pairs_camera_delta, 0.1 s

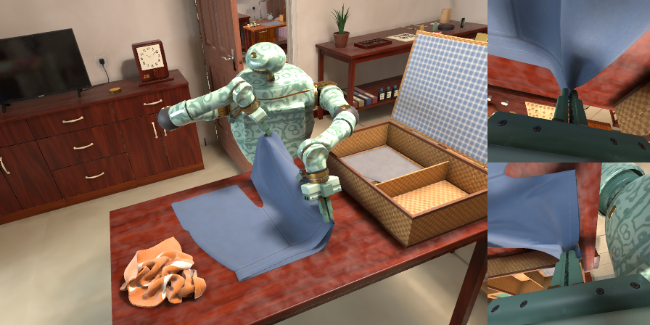R 94 -119 1308, 52 63 57, -36 -45 82, 3. L 264 172 1064, 26 96 12, 92 -28 27, 4. Base. Camera 1596, -10 -85 -51

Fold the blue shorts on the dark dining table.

R: position x=+0 y=+0 z=+0 grip=-1 | L: position x=-1 y=-1 z=+0 grip=-2 | base forward=+0 left=+0 turn_left=+0.0
